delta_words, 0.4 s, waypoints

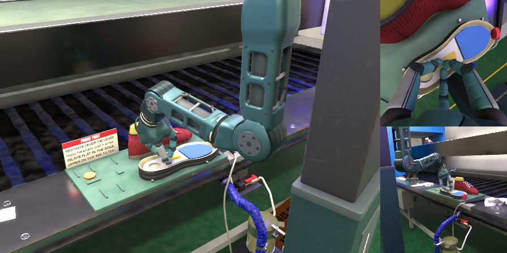R -67 550 900, 29 91 29, 91 -16 -39, 5, tips 0 -11 154, 5 3 151, -14 8 152. Base. Camera 1400, 0 45 89, 100 0 0

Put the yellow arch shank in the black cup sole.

R left 7 up 28 near 1 tipaway 0 open 15t500491499i511506500m492505500 B500500500
